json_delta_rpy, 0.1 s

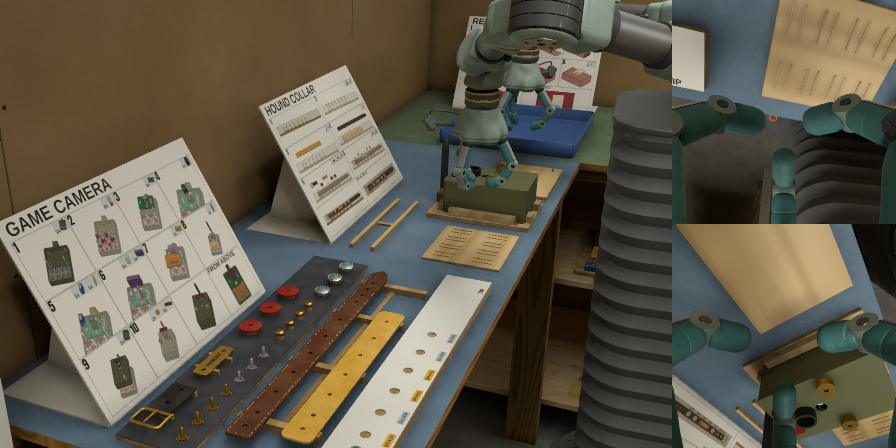R 408 -192 152, 0 1 -100, -43 90 0, 49, tips 0 -33 134, 28 16 134, -28 17 134. L 420 225 153, -1 -1 -100, 64 -77 0, 29, tips 0 23 133, 20 -11 133, -19 -11 133. Base. Camera 173 1632 663, 32 -87 -38, -94 -34 0

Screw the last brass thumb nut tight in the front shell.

{"right": {"position": {"x": -1.0, "y": -5.2, "z": 1.8}, "rotation": {"roll": 0.1, "pitch": 0.0, "yaw": 1.5}, "grip": 0.34}, "left": {"grip": 0.21}}
